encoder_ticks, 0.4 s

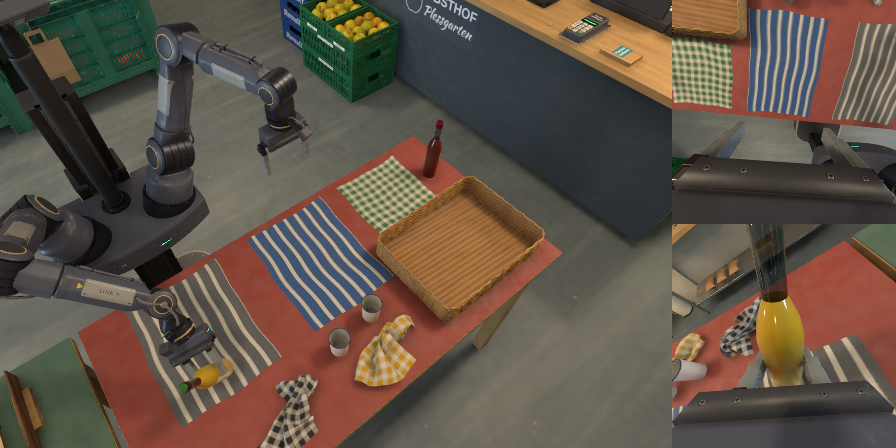R joints -4 58 22 91 -112 39 123, 646 -29 116, 70 5 -71, -25 -92 -31, 48. L joints 6 4 -10 79 -19 91 -16, 387 407 384, 0 0 -100, 0 -100 0, 110. Torso joints 536. Base. Camera 1118 1 1216, -47 36 -80, 62 78 -1
2001,2703,2297,3084,778,2489,3450,48,2111,2096,1940,2952,1836,3083,1864,110,536,0,0,2048

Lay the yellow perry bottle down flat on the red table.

2004,2685,2342,3110,952,2526,3473,38,2111,2095,1940,2953,1836,3082,1864,110,536,0,0,2048
